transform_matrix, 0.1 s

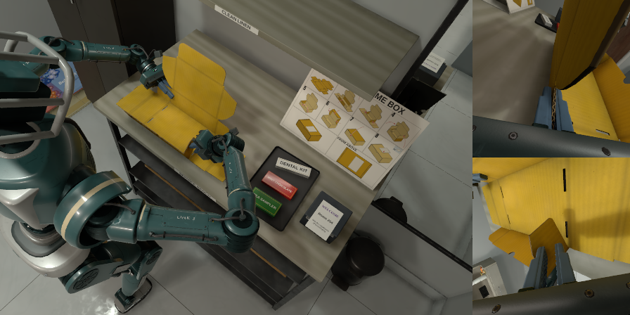R 438 -143 67, -5 67 -74, 17 -73 -66, 13. L 563 98 44, -3 -95 -31, -98 -4 21, 3. Base. Camera -31 -596 1095, 45 27 -85, 64 -76 9
right matrix: 0.984 0.168 -0.051 0.438 0.159 -0.729 0.666 -0.143 0.075 -0.664 -0.744 0.067; gripper: 0.013
left matrix: 0.208 -0.978 -0.027 0.563 -0.313 -0.040 -0.949 0.098 0.927 0.206 -0.315 0.044; gripper: 0.003
base: 0.000 0.000 0.000

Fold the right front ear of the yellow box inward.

right matrix: 0.894 0.435 -0.108 0.429 0.400 -0.665 0.631 -0.115 0.203 -0.607 -0.768 0.064; gripper: 0.014
left matrix: 0.207 -0.978 -0.029 0.563 -0.327 -0.041 -0.944 0.098 0.922 0.205 -0.328 0.042; gripper: 0.000
